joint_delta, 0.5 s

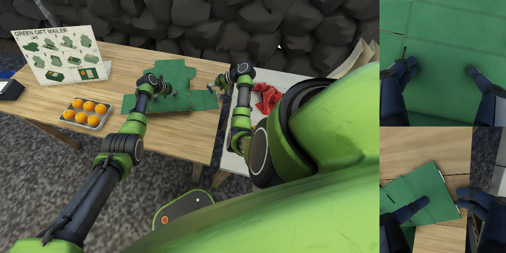R joints 39 23 83 52 -95 106, 564 -471 822, 14 15 -98, -70 -69 -21, 45, tips 0 -32 130, 12 31 131, -12 31 131. L joints -31 50 37 37 -61 83, 705 -200 821, 41 -9 -91, -31 -95 -5, 100, tips 0 59 145, 12 -58 146, -12 -58 146. Torso joints 556. Base. Head -29 60. Camera 88 -32 1545, 44 -24 -87, -48 -88 0

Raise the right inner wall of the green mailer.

R490490475507533479501t500500500i500499500m500500501 L493515449477521495502t500502501i500500500m500500500 T499 B500500500
